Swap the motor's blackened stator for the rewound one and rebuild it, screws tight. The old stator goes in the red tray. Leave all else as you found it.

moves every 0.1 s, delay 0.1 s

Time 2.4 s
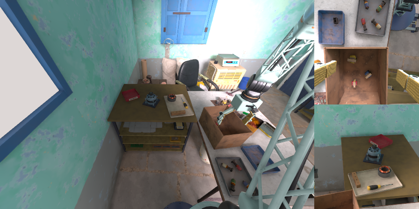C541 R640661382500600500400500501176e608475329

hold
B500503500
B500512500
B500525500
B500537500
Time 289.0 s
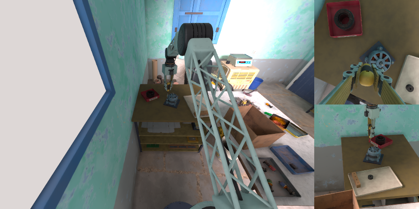C541 R531654494500600500596500529029e541526385

R500495500500475500500
R500496500500464500500
R500498500500460500500
R500499499500460500500
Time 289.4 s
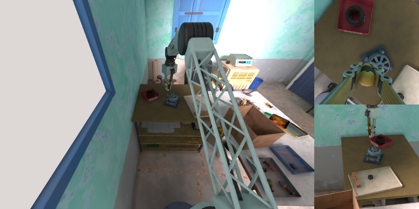C541 R531653494500600500581500559029e541525385

R500500499500460500500
R500500500500459500500
R500500500500459500500
R500500500500459500500
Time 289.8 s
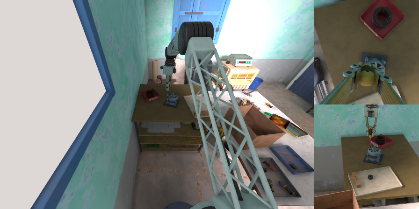C541 R531653494500600500533500594029e541524384

R500500499500460500500
R500500499500459500500
R500500500500459500500
R500500500500460500500
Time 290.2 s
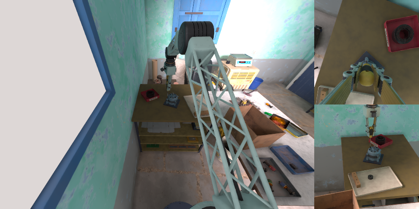C541 R531653494500600500472500596029e541524384

R500500500500460500500
R500499500500459500500
R501500500500459499500
R501500500500460499500
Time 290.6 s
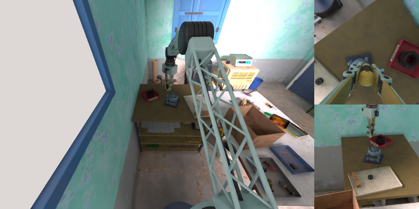C541 R531653494500600500422500563029e541524384

R500500500500460500500
R500500500500459500500
R500500500500459500500
R500500500500459500500
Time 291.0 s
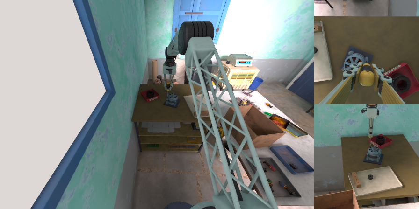C541 R531653494500600500400500507029e541524384

R501500500500459500500
R501500500500460500500
R500500500500459500500
R500500500500459500500
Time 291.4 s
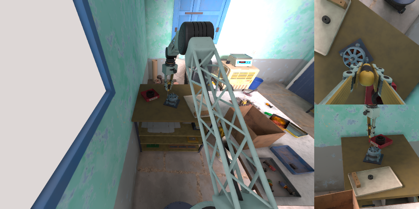C541 R531653494500600500414500448029e541524385

R500500500500460500500
R500500500500460500500
R500500501500459500500
R500500501500459500500
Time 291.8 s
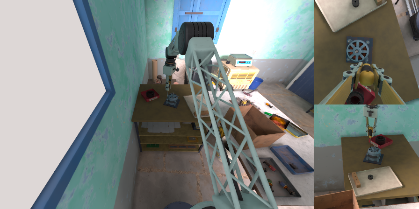C541 R531653494500600500460500408029e541525385

R500500500500459500500
R500501500500464500500
R500504500500473499500
R500505500500484499500
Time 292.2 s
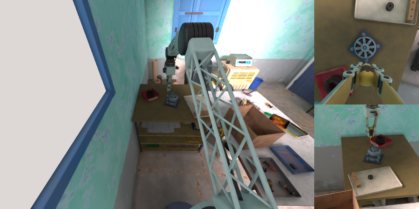C541 R531654494500600500517500402029e541525385

R500503500500493500500
hold
hold
hold
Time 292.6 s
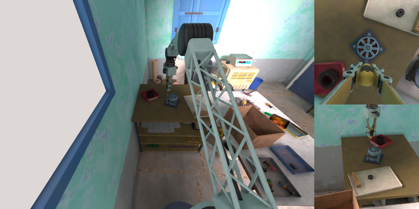C541 R531655494500600500532500405029e541526385

R500502500500517500500
R500502500500534500500
R500502499500542500500
R500502499500542500500
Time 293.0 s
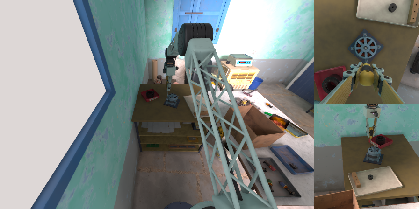C541 R531655494500600500509500400029e541526385

R500502499500541500500
R500502500500541500500
R500502500500542500500
R500502500500542500500
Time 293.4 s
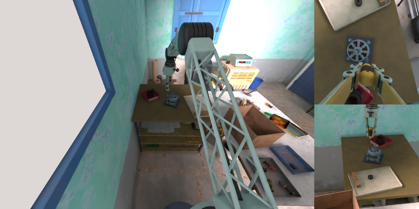C541 R531655494500600500450500413029e541525385

R500502500500542500500
R500502500500541500500
R500502500500541500500
R500502500500542500500
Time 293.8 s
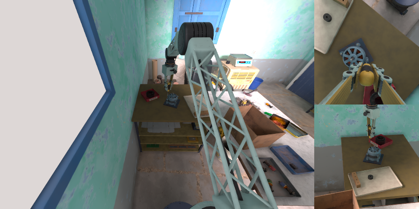C541 R531655494500600500410500457029e541525385

R500502500500542500500
R499502500500541500500
R499502501500542500500
R500502501500542500500
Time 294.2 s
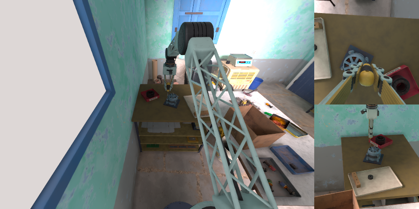C541 R531655493500600500401500517029e541525385

R500502501500542500500
R500502500500541500500
R500502500500541500500
R500502500500542500500
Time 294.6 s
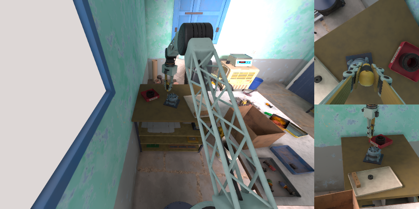C541 R531655494500600500429500570029e541525385

R500502501500542500500
R500502501500542500500
R500502501500542500500
R500502500500541500500
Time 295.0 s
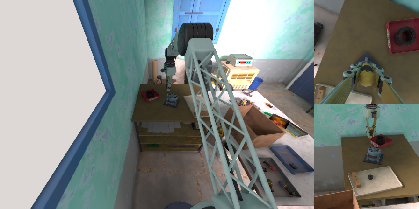C541 R531655494500600500482500598029e541526385

R500502500500541500500
R500502500500542500500
R500502500500542500500
R500502500500542500500
